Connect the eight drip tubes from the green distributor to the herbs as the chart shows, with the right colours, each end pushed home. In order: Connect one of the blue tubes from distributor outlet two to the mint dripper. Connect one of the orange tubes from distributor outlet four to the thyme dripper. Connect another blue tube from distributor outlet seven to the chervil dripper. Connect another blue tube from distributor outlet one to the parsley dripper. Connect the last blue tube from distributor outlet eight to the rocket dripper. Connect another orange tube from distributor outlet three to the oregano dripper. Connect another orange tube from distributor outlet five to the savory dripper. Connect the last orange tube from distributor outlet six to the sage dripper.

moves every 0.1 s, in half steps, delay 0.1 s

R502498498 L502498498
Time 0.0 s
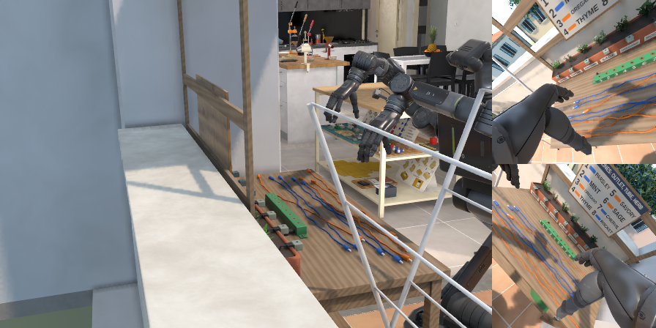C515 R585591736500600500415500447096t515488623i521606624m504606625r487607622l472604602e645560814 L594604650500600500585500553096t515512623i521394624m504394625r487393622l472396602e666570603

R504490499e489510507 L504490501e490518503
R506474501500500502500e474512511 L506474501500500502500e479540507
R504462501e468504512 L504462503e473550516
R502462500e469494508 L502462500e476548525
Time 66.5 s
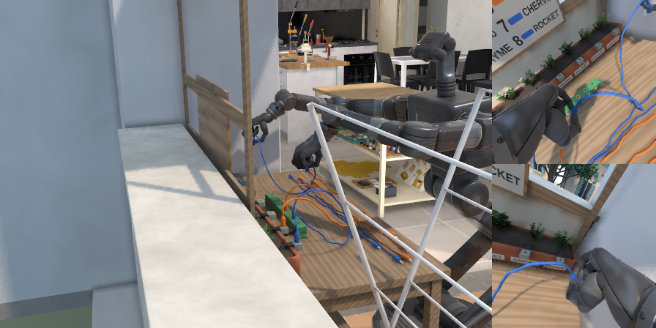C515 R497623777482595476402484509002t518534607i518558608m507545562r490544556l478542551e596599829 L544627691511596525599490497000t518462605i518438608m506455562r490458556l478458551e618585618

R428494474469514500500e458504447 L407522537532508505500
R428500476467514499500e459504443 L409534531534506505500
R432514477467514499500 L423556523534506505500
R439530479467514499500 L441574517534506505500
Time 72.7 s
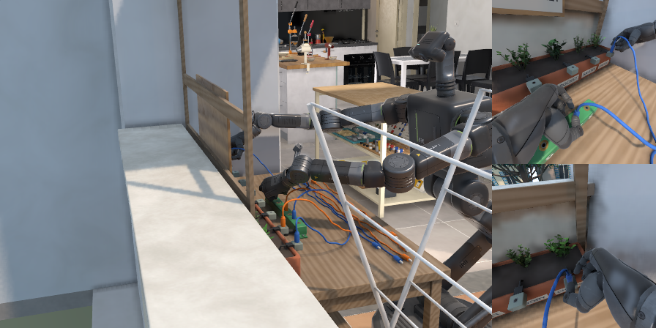C515 R474638770481579441406502533011t520528607i518564607m507544566r490542558l478540553e583608810 L518651700511577563599499484007t519467605i518435608m506455564r490458557l478459552e611615638

R526456519535488499500i500501501m499499505l500499504e502464515 L507412475465494499500t499502500m500500506l500501504
R542458522535488499500m500499504e511466530 L517404461463492498500t499502500m500499504r500500502
R556470522535488499500m500500502r500500502l500501503 L537416442465492499500m500499503r500500502l501500502
R564486517534488499500r500500502 L555442428466492497500r500500502
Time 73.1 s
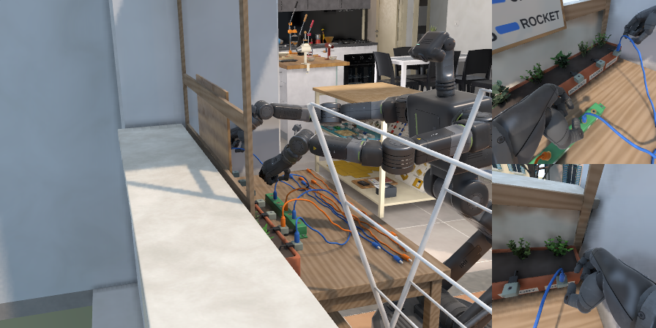C515 R479631775485590460403495525011t518528606i518566608m506543573r490540564l478539558e584601813 L519636695509589544599495490010t518471606i518435607m506457572r490460563l478461557e609598633

R567502512534490497500 L566474416466494497500m500500501r500500502l501500502
R566508508536488497500 L573494414464494496500r500500502
R566514510535488499500 L577512415466494497500l500500501e542472439
R568516510534488499500 L579514416466494497500
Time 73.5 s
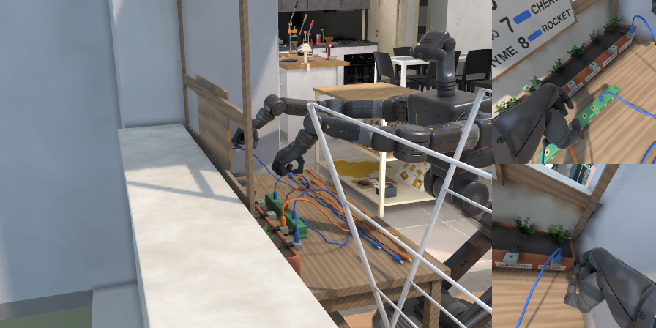C515 R492630778488598482402491516011t518528606i518566608m506543574r490540566l478539559e590599822 L531629678508597522600492497011t518472606i518435608m506456574r490460565l479461559e616588620

R568516508534490497500 L579514416464494496500
R566516508534488497500 L577512415464492496500
R564516507535488499500 L577514415464492496500
R564518507535488499500 L576514417466494497500e546482459
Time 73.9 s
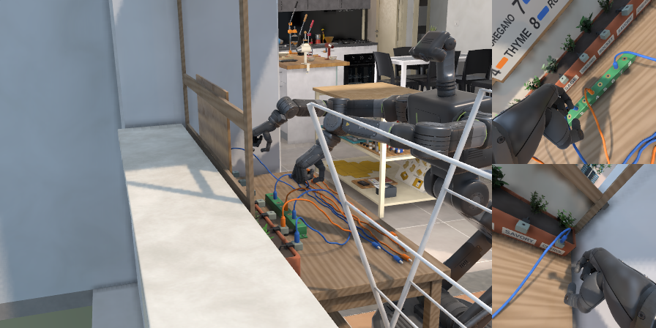C515 R505634781489599505401488505011t518528606i518566608m506543574r490540566l478539559e595599829 L547632660509600497599491505011t518472606i518435608m506456574r490460566l479461559e626583608

R564518507534488497500e516494517 L578516418466494497500
R564522507534488497500e515494514 L577514415464494496500
R562524509535490499500 L576516417464494496500
R561532506535490499500 L576522419464492496500
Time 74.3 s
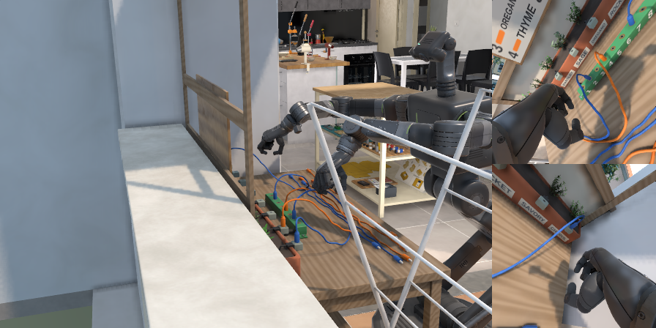C515 R518638784488595528401489494011t518528606i518566608m506543574r490540566l478539559e599598833 L562635642511596474599492512011t518472606i518435608m506456574r490460566l479461559e636580600

R556536507534490499500 L573534421464492496500
R554542508534488497500 L569544423464492496500
R548546507536488497500 L563558428466492497500
R542548507536488497500 L557568435466492497500e515526490
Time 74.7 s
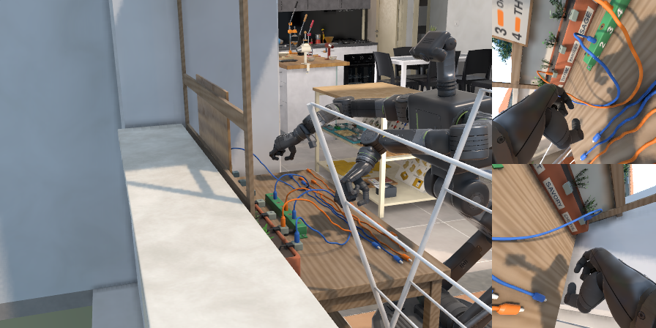C515 R529645787485586549402492484011t518528606i518566608m506543574r490540566l478539559e602600835 L577641625514586451598494519011t518472606i518435608m506456574r490460566l479461559e645582594

R534544505535490499500 L545566448464494496500e496522499
R526538505534490499500 L533554463466494497500
R516526502523492500500 L523538477475494499500
R512516503513496499500 L517526484485496500500
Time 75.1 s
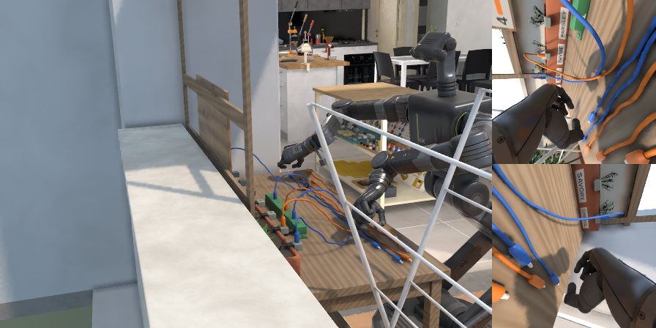C515 R536654789481571568403498475011t518528606i518566608m506543574r490540566l478539559e600604833 L586653613519572433597498525011t518472606i518435608m506456574r490460566l479461559e645588593

R508506500506498500500 L511512491
L505504497498500499500
hold
hold
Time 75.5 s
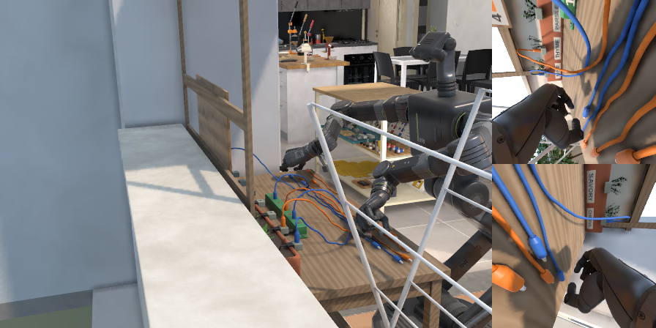C515 R537656789480567572404500473011t518528606i518566608m506543574r490540566l478539559e600605832 L588656611520567429596500527011t518472606i518435608m506456574r490460566l479461559e645590593

hold
hold
R502498501
R499498502 L500500500
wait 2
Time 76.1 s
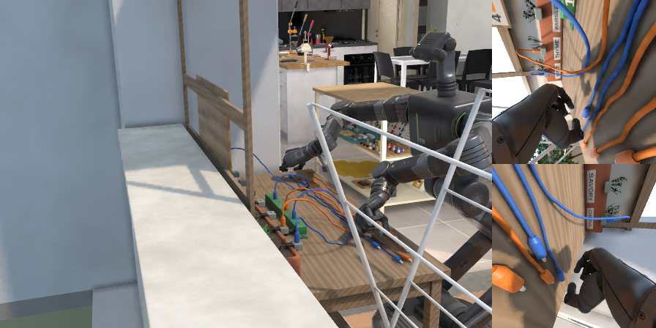C515 R537656789480567572404500473011t518528606i518566608m506543574r490540566l478539559e600605832 L588657611520567429596500527011t518472606i518435608m506456574r490460566l479461559e644590594

R502498501
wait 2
R504512499500502500500e495498495 L502510499500496500500
R507524498500504500500 L505520497498492499500
R505528497 L505526497
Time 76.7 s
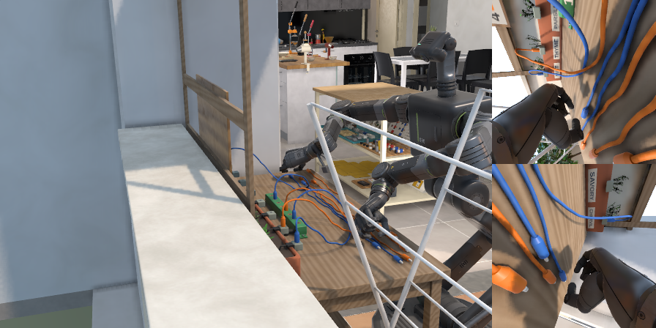C515 R537658789481567572403500474011t518528606i518566608m506543574r490540566l478539559e600605832 L588658611521567429596500528011t518472606i518435608m506456574r490460566l479461559e644590594

R502524499 L501524498
R493514496 L490516497
R481506493 L481508495
R475500491 L473500493
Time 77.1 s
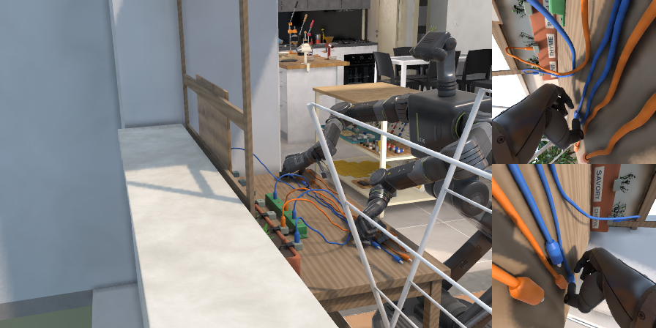C515 R536663789482567572403500475011t518528606i518566608m506543574r490540566l478539559e599607830 L587663610523566429595499530011t518472606i518435608m506456574r490460566l479461559e642593595

R477500492 L475500493
R485504494 L485504496
R493510496 L494510498
L498508499
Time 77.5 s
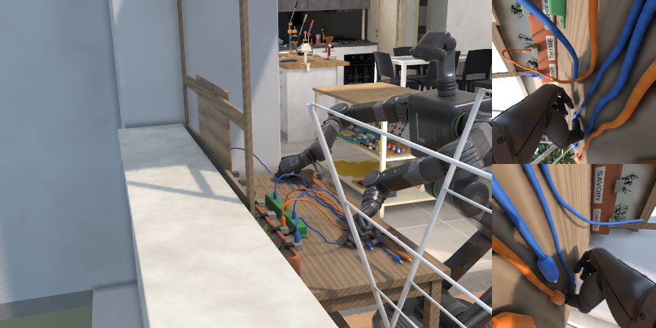C515 R532664787482567572403500475011t518528606i518566608m506543574r490540566l478539559e596608828 L583664609523566429595499530011t517472606i518435608m506456574r490460566l479461559e640594596

hold
R502502501
Rt500502501i500497500 Lt500498500i500502500
Rt500505500i500495500 Lt500495500i500504500
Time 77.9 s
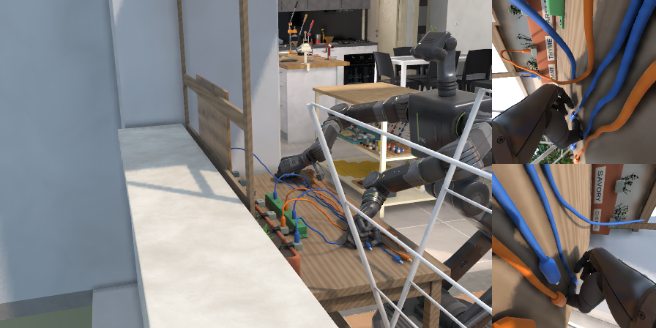C515 R532664787481567572403500475011t517528606i518566608m506543574r490540566l478539559e596608828 L582664609523566429595500530011t517472606i518435607m506456574r490460566l479461559e639594597

Li501505500
Ri501495500
Ri501495500 Lt501498500i501505500
Rt501501500i501495500
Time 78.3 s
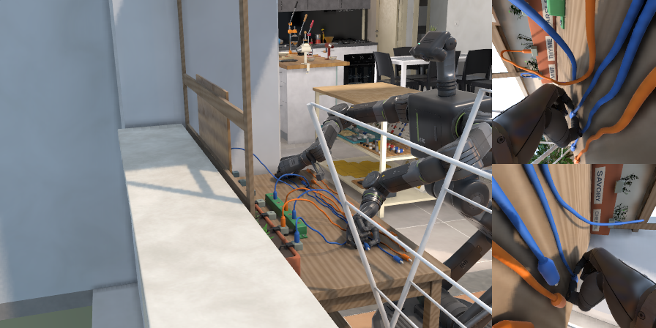C515 R532664787481567572403500475005t517533606i518562608m506543574r490540566l478539559e596608828 L582664609522566429595500530005t517467606i518438608m506456574r490460566l479461559e639594597

Rt500502501i500494500 Lt500498500i500505500
Rt500503500i500497499 Lt501497498i501504498
Rt501506496i502492495m500500499r500500499l501500499 Lt501489494i502512493m500500497r500500497l500499498
Rt502514491i503485490m500500497r500500497l501500497 Lt503481489i504518488l501500497
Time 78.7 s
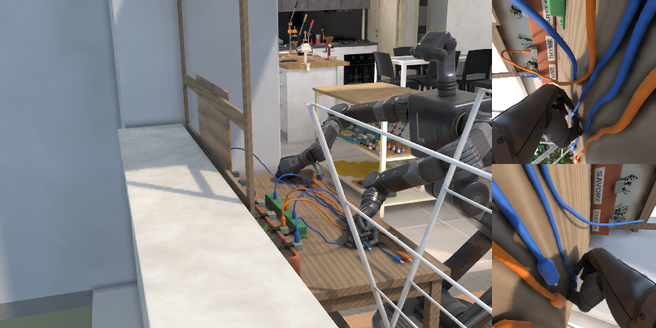C515 R532664787481567572403500475002t517534607i518560609m506543574r490540566l478539559e596608827 L582664609522567429595500530002t518466606i518440608m506456574r490460566l479461559e639594597

Rt503520487i505479485m500500497 Lt503481488i505520486m500500497r500500497l501499497
R505498497t502519489i503479486m500500497r500500497l501500497 L503496503t503480488i505521486m500500497r500500497l501499498
R506492493t502519489m500500497r500500497 L503490505m500500497l501499498
R506482491500500500500t502520488i504478485m500500497r500500497l500500498 L502480509m500500497r500500497l500500498
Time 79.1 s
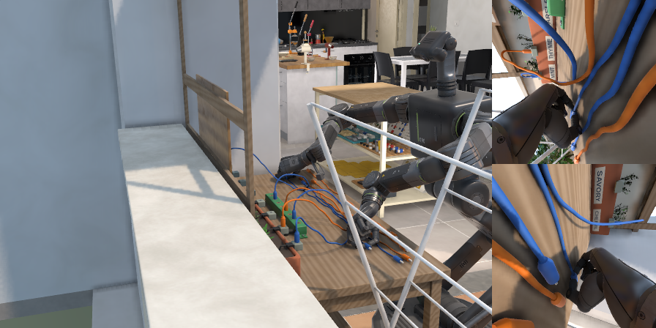C515 R532664787481567572403500475001t518536606i519559608m506544570r490540562l479539556e596608828 L582664609523566429595500530001t519465606i518441608m506456569r490460562l479460556e639594597

R507476489t502516490i503482488m500500497r500500497l500500498 L499476510t501483489i504518488m500500497l500500498
R506482493t501512493i502486491m500500497r500500497l500500498 L500482508t499487492i503514491m500500497r500499497l500500498
Rt501508495i502489493m500500497r500501497l500501498 Lt499491495i502510494m500500497r500499497l500499498
Rm500500497l500501498 Lm500500497l500499498
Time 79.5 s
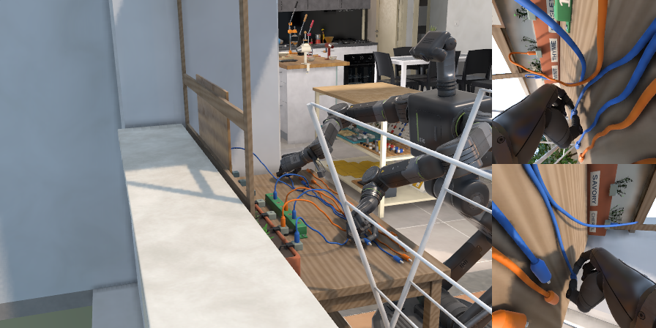C515 R533661786481567572403500475001t518536606i522559609m506544566r490540559l479540553e596607827 L582661611523566429595500530001t519465606i519441608m506456566r490459558l479460553e639593597

Rt501508496r500501498 Lm500499498r500499498
Rm500501498r500501499l500501499
hold
R505490497 L504494499t499491495r500498499l500499499
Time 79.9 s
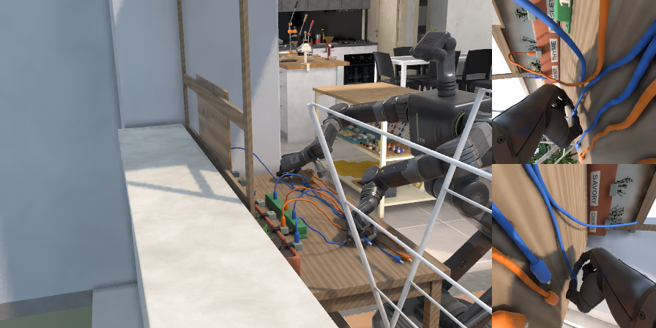C515 R533661786481567572403500475001t518535605i520559608m506544563r490541557l478541551e596607827 L582661611523566429595500530002t519465606i518441608m506455563r490458556l478459551e639593597

R510478492r499501499 L506484500e500488500
R516458488496500499500 L510472503
R523442484493498496500e502476509 L515462504
R531424479488496492500e505462514 L519452505
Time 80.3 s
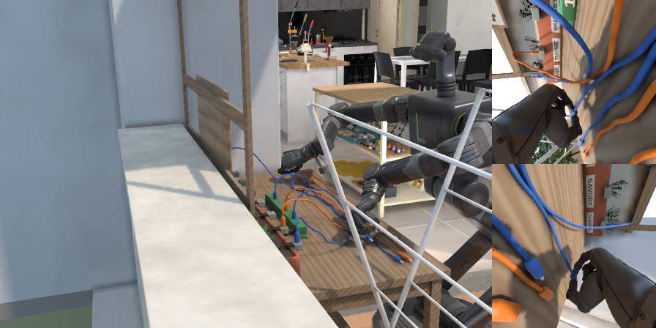C515 R535655784482568571403500475002t518535605i520559608m506545562r490542556l478541551e596607828 L583657611523566429595500530002t518465606i518441608m506455563r490457555l478458550e639591597

R536412473480496490500 L522442504
R538406461476494487500t502510495i501489493r500501500 L520434501
R537412448475494487500t502512494i501486491 L513432497
R532428430475494487500t502514493i501485490 L505436489
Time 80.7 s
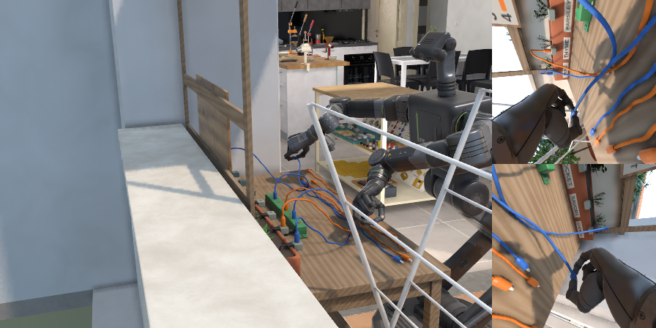C515 R542638777484579560404503471001t518535605i521559608m506545562r490542556l478541551e597599830 L587645612522567429595500530002t518465606i518441608m506455563r490457555l478458550e644586594

R526446414475494487500t502516491i501483488 L493438479e521466493
R519464401475494487500t502519489i502481486 L479446469
R514478394475494487500t502515492i502484490m500501500r500501499l500501499 L467456462
R511488391475494487500t502510495i502488493m500501499r500501498 L462470458
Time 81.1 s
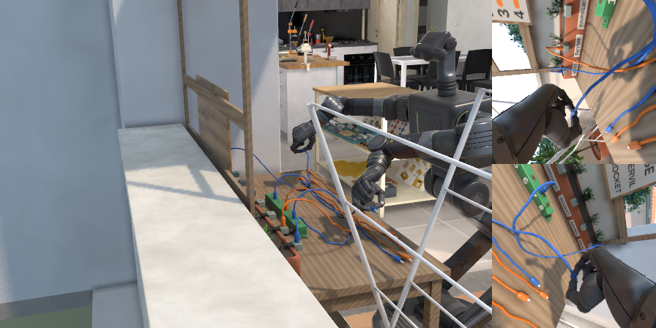C515 R547629758489589544406506466002t518535606i519559608m506545562r490543556l478542551e591596824 L584634607523566429595500530002t518465606i518441608m506455563r490457555l478458550e648580593

R509492392475494487500t501509496i502490494r500501499e460502435 L458476457
R510492393475494487500e463502436 L454480456503500503500
R510492393474492489500m500500501e468506435 L454482456509498506500
R510492393474492489500e472510434 L454482454516496511500
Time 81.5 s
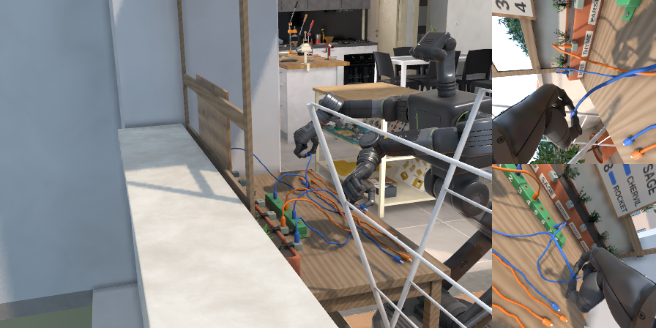C515 R548628735497596527409508460002t519535606i520558608m506546562r490544555l478542550e582597810 L575629598523568430595499530002t518465606i518441608m506455563r490457555l478458550e648579593

R509494392474494489500e475512433 L454484454521496514500t500488494i503512493
R509494392475494487500e478512430 L454484454526496518500t500490494i502511493
R509494392475494487500t500510494i501489493r500500501e481514433 L454486454528494518500t501488493i502513492
R509492392474492489500t500509495i501490494 L451482458528494518500t502486492i502515490
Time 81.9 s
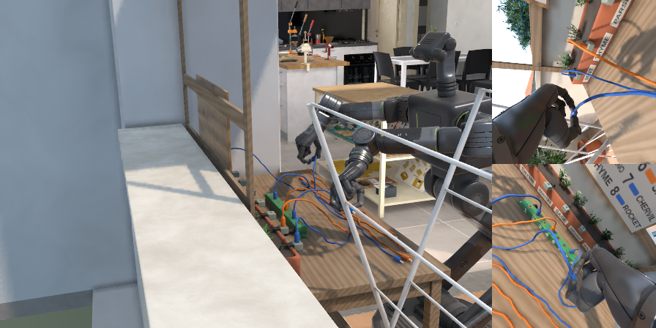C515 R550627712505599510411509455002t519534606i519558608m506546563r490544555l478542550e577599796 L565627589518580443594503534002t517465605i519441608m506455563r490457555l478458550e650579592

R510494395474492489500t501512494i502488493 L447484465527494516500t502484491i500517489
R504494395472494488500t501514492i503486491 L442482478526496518500t504483491i499518488e481502509
R497496396472494488500t501516491i502484489 L440486492528494518500i504518488e471498515
R489498395474494489500t501518489i502482487 L440486507528494518500t505482490i504518487
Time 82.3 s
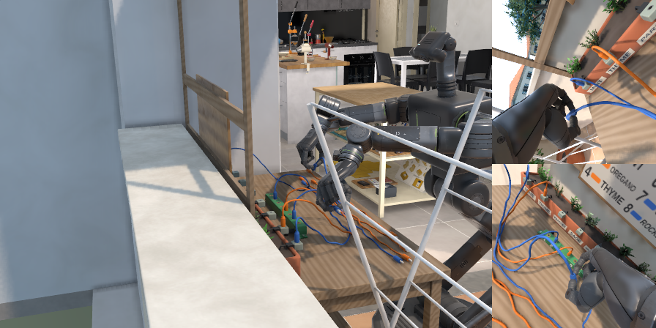C515 R551626689514599492414508449002t519534606i519558608m506546563r490544556l478542550e574602782 L553625583510591460592507539000t516464605i518442608m506455563r490457555l478458550e648580593

R480502397474494489500t502520487i505481486 L441488525528494518500t505480488i505519485
R467506400474494489500t502521486i504480485 L448492540526494518500t504482489i504518487
R457510405472494488500 L454494548526494518500t503486493i503514491m500499499
R450516408472494488500 L459494553528494518500t502491496i502511494m500499498r499499499l500500499
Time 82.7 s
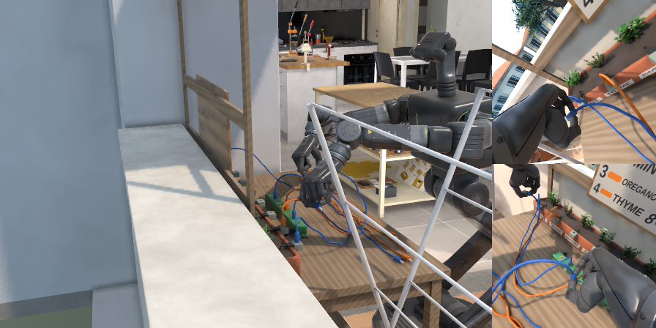C515 R547627667523594477418506443002t519534606i518558608m506546563r490544556l478542550e574606767 L541624589501598480589509545000t517464605i519442608m506455563r490457555l478458550e642580596

R448522411472494488500 L460496555529494516500t502492496i501509494r499500499
R451540420474494489500 L462496556529494516500i502509494m500501500l501500500
R460564435474494489500e525524432 L462496556528494518500m500500501r500500501l501500501e479508515
R472578457474494491500e522526456 L462496556528494518500
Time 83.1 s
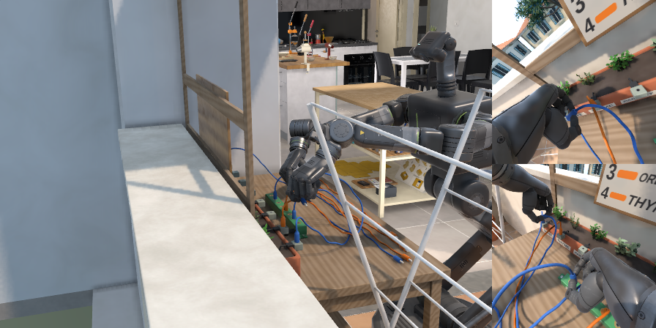C515 R537633648534586462421504438002t519535606i519558608m506546563r490544556l478542550e578609750 L532623600490599500586509551001t517465605i518442608m506455562r489457555l478458550e637583599

R484572481472496490500e515530483 L462494556526494518500
R492558498477496492500t502523485i505478484e511528499 L461494558527496516500
R496544505485498494500e506524500 L461500558529494516500
R499524504490500497500t501521487i504479486e505514497 L462502556529494516500
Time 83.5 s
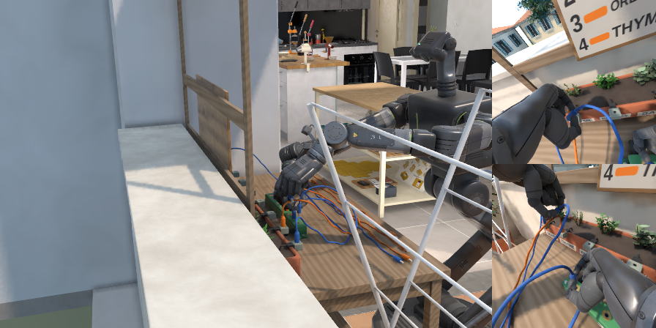C515 R535647643541576450424499435002t519535607i518558608m506546563r490544556l478542550e581614745 L523623612478596518583508555001t517465605i518442608m506454562r490456556l478458551e633584602

R501510502t501518490i504483489m500500499r500500499e505506497 L462506554528494518500
Rt500516491i503484490e503502497 L464516555528494518500
Rt501519489i504482488 L469528552529494516500
Rt501521487i504480486 L478534544527494516500
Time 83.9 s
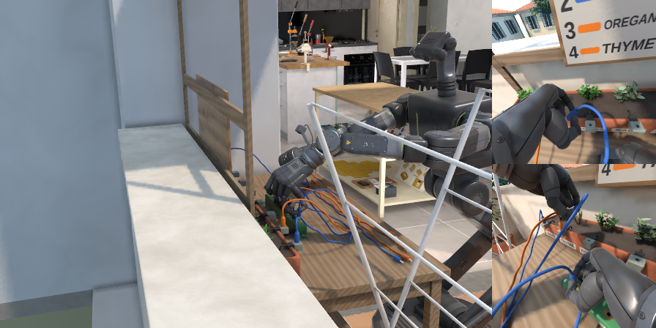C515 R535649643542574448424498436002t519534607i519558609m506546562r490544555l478542550e582616745 L515626624466587536579506561001t517465605i518442608m506454562r490456556l478458551e629589605

Rt502523485i505479484m500500501 L488536530527494516500
Ri505478484 L495532517525494515500
L500522508518496511500
Rt502522486i505479485 L500510506509498506500
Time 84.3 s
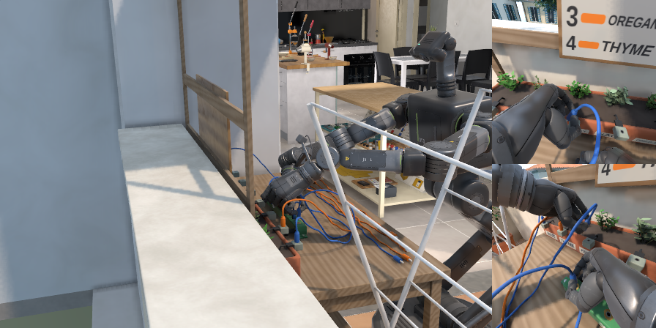C515 R534649643542574448424498436002t519534607i518558609m506546563r490544555l478542550e582616745 L511632629456575549576503565001t517465605i518442608m506454562r490456556l478458551e629597605

Rt501518490i504483489m500500499
Rt500514493i503487492m500500498 L501498504
Rt500512494i503488493m500500499
Lt503492497
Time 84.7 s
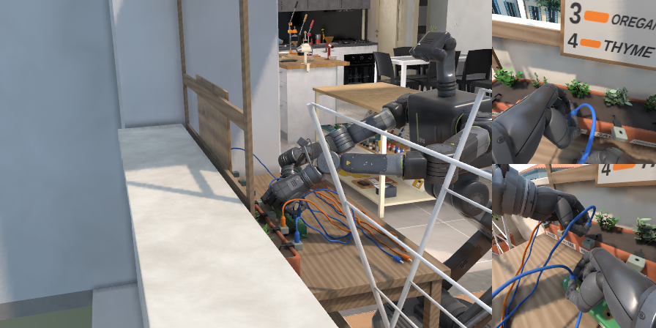C515 R534649643542574448424498436002t519534607i518558609m506546561r490544555l478542550e582616745 L511633630454573551576503565001t517465605i518442608m506454562r490456556l478458551e630599605

Ri501488493m500500501
hold
hold
R503496505 L503496505
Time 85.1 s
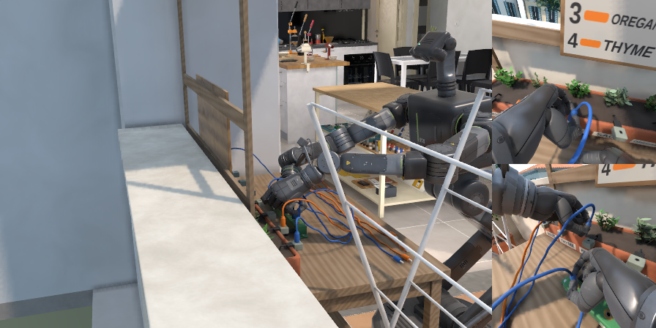C515 R534649643542574448424498436002t517535607i519558609m506546562r490544555l478542550e582616745 L511633630454573551576503565002t519465605i518442608m506454562r490456556l478458551e630599605

hold
hold
R503498503500498500500
hold
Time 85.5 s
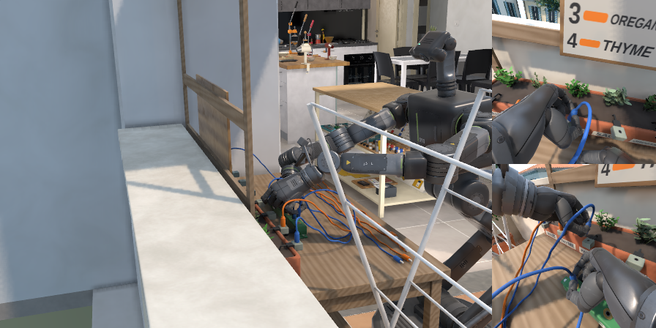C515 R534649643542574448424498436002t517534607i519558609m506546562r490544555l478542550e582617746 L511633630454573551576503565002t519465605i518442607m506454562r490456556l478458551e630599605

hold
hold
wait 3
L501498502503496505500
L501498502508492510500
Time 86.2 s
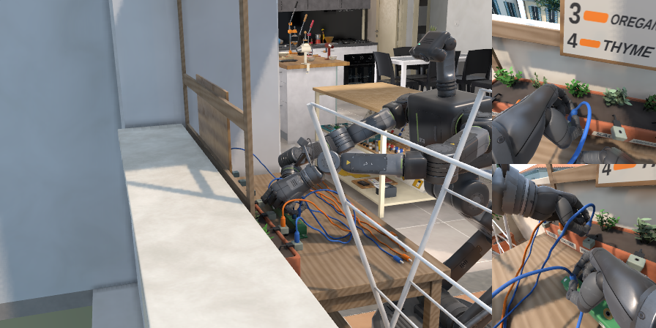C515 R535649643542574448424498435002t517534607i519558609m506546562r490544555l478542550e582616746 L511633630454573551576503565002t519465605i518442607m506454562r490456556l478458551e630599605

L501500502514488516500
L503500505518484519500
L503502505519482522500
L500500506518482524500t500491496
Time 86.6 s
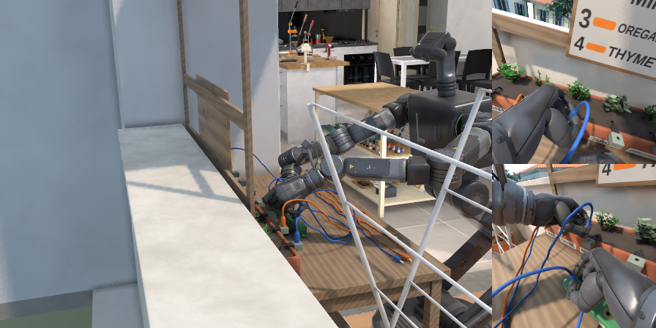C515 R535649643542574448424498435002t517534607i519558609m506546562r490544555l478542550e582616746 L511633630443564552570504571002t519465605i518442607m506454562r490456556l478458551e632604603

L501500504516486519500t500490495i502510494
L501498504513490514500t500491496
L501496502506494508500i502509494
hold
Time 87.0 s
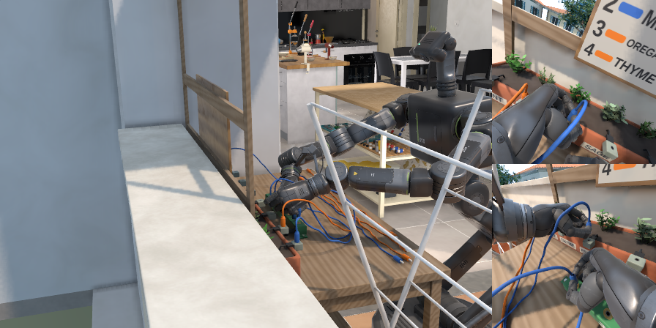C515 R535649643542574448424498435002t517534607i519558609m506546562r490544555l478542550e582616746 L510633630431550552562504578002t519465605i518442607m506454562r490456556l478458551e635612603

Li502509495
hold
hold
hold
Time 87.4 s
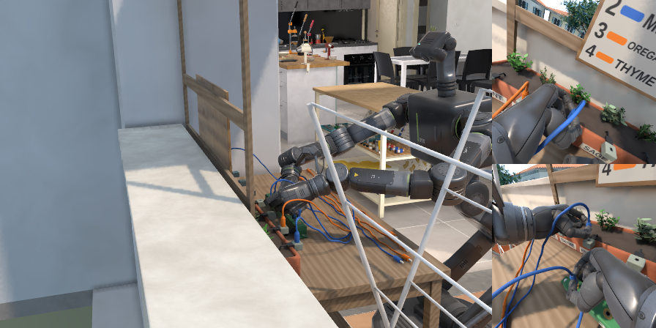C515 R535649643542574448424498435002t517534607i519558609m506546562r490544555l478542550e582616746 L510633630429548552561504579002t518465605i519442608m506454562r490456556l478458551e635614604

hold
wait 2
R502500499 L501502504501500498500
R505502497 L501506504
R504504499e499494496 L501508504501500498500e495494503
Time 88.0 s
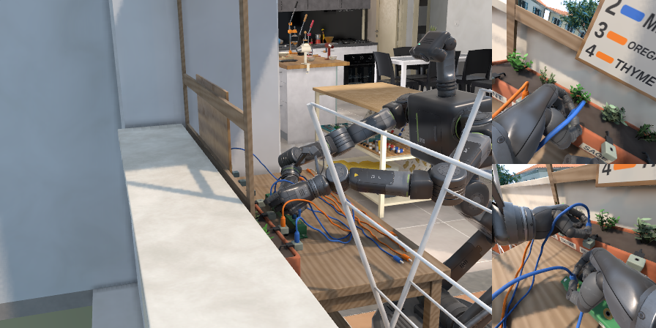C515 R535649643542574448424498435002t518534607i519558609m506546562r490544555l478542550e582616745 L510634631430549552561504579002t518465605i519442608m506454562r490456556l478458551e635614604

R501506502e496492499 L501508502
R499506504e499494498 L499506502
R501508504e501498496 L502508501
R501508504e501498496 L501506502
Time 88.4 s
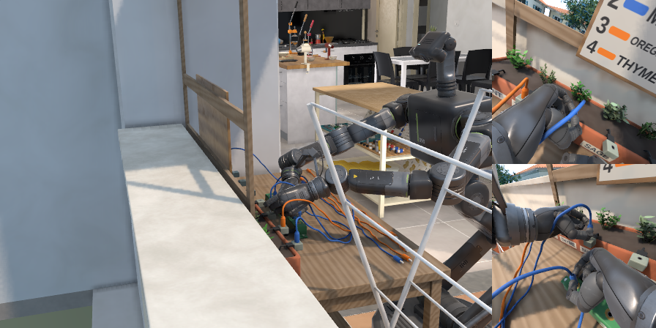C515 R535651643542574448424498435002t518534607i519558609m506546562r490544555l478542550e582615745 L510636631430549552561503579002t518465605i519442608m506454562r490456556l478458551e635613604

R498508506e502496494 L502508501
R498510506t501513493i502487492e502498494 L501512502t500490496i501510495
R498514506t501516491i502485490e502500494 L501516502t501488494i502512493
R499514504t501518490i502483489 L501514502501500498500t501486493i503515492
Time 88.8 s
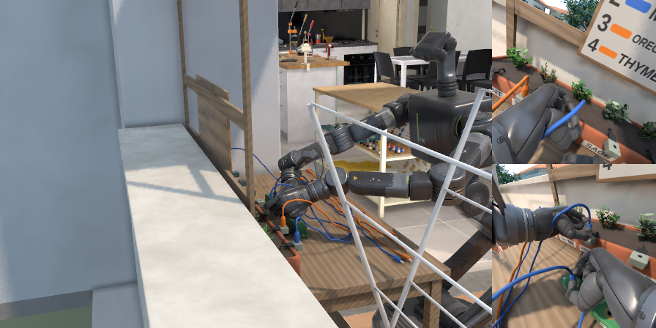C515 R534652643542574448424497435002t518534607i519558609m506546562r490544555l478542550e582615745 L510637631430549552561503579002t518465605i519442608m506454562r490456556l478458551e635614604

Rt502520488i502481487 Lt501484492i503517490
Rt502522486i502480485 Lt501482490i502518488
Rt503524484i504478483 Lt502480488i504520486
Rt502524484 Lt502479487i504521485
